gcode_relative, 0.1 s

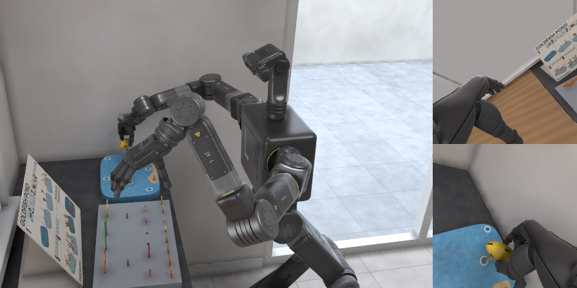R 472 -539 136, 2 -1 -100, 58 -82 2, 19, tips 14 24 124, 15 70 125, 6 45 63, -10 43 56, -22 41 51. L 455 379 482, 0 0 -100, -100 0 0, 96, tips 15 12 123, 21 -106 124, 4 -106 125, -13 -107 122, -28 -104 102. Base. Camera 500 1346 1089, -20 -87 -46, -98 20 3

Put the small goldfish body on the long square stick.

T1 G91 G1 X-0.2 Y0.2 Z-0.8 A0.0 B0.0 C0.0 S4.3
T1 M100 (thumb) -0.3 -5.5 1.4
T1 M100 (index) -0.8 5.2 1.4
